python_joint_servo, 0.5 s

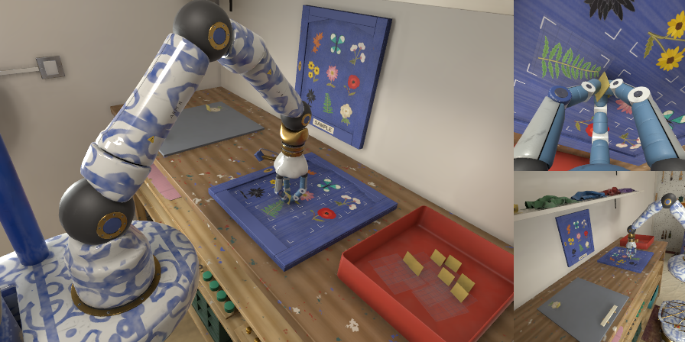R joints -8 36 -2 100 3 43 1, 539 57 35, 2 1 -100, 100 5 2, 0, tips 0 -6 146, 5 6 146, -6 5 146. Torso joints 494. Base. Camera 10 -493 593, 51 68 -53, 81 -59 3
arm.servo_j([-0.143, 0.622, -0.041, 1.752, 0.053, 0.749, 0.018])
arm.gripper.move(0.000)
arm.move_thumb(0.000, -0.006, 0.146)
arm.move_index(0.005, 0.006, 0.146)
arm.move_middle(-0.006, 0.005, 0.146)
torso.move(0.494)
base.move(0.000, 0.000, 0.000)

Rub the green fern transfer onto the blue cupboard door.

arm.servo_j([-0.215, 0.468, -0.101, 2.095, 0.027, 0.235, 0.108])
arm.gripper.move(0.023)
arm.move_thumb(0.000, 0.015, 0.133)
arm.move_index(-0.019, -0.011, 0.126)
arm.move_middle(0.018, -0.011, 0.126)
